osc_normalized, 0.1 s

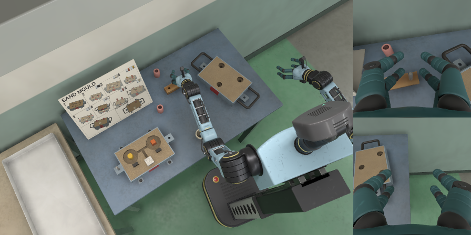R 476 -299 1083, 78 14 -61, 17 -98 0, 75, tips 19 -46 131, 19 46 131, -19 46 131, -19 -46 131. L 687 218 984, 82 1 -57, 1 -100 0, 30, tips 19 23 131, 19 -23 131, -19 -23 131, -19 23 131. Base. Camera -15 494 2324, 32 -12 -94, -35 -94 0

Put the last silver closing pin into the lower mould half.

[0.000, 0.000, 0.000, 0.000, 0.000, 0.000, -0.35, 0.000, 0.000, 0.000, 0.000, 0.000, 0.000, 0.000, 0.000, 0.000, 0.000, 0.000, 0.000, -0.003, 0.007, -0.057, 0.000, 0.000, 0.000, 0.60, 0.000, -0.022, -0.007, 0.000, 0.031, -0.006, 0.000, 0.033, -0.007, 0.000, -0.033, -0.007, 0.000, 0.000, 0.000]
